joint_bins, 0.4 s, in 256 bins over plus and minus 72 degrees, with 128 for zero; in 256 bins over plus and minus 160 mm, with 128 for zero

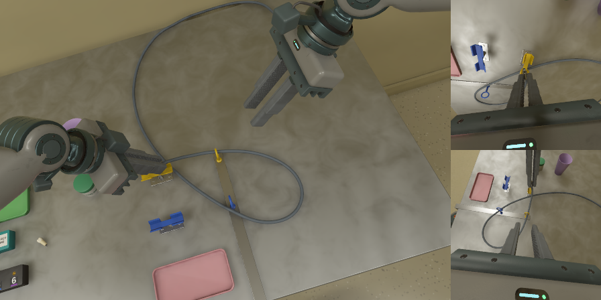R joints 111 33 -109 93 -53 54 -39, 658 -49 1027, 4 56 -83, 100 -8 0, 28. L joints 114 37 -127 93 125 -48 143, 680 164 935, 11 -40 -91, 97 25 0, 9. Torso joints 643. Camera 374 53 1521, 43 -5 -90, -35 -93 -12

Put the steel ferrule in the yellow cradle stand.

128 128 128 128 128 128 128 56 113 133 145 114 141 112 87 1 128
